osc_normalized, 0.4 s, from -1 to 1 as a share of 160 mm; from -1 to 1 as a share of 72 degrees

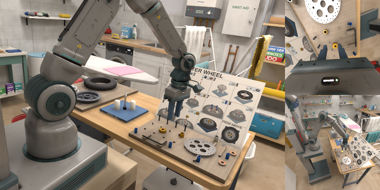R 464 -226 109, -1 1 -100, -96 28 1, 36. Base. Camera -304 -491 482, 82 45 -35, 51 -85 10

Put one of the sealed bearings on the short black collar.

[-0.177, -0.672, -0.120, 0.001, -0.001, -0.051, 0.35, 0.000, 0.000, 0.000]
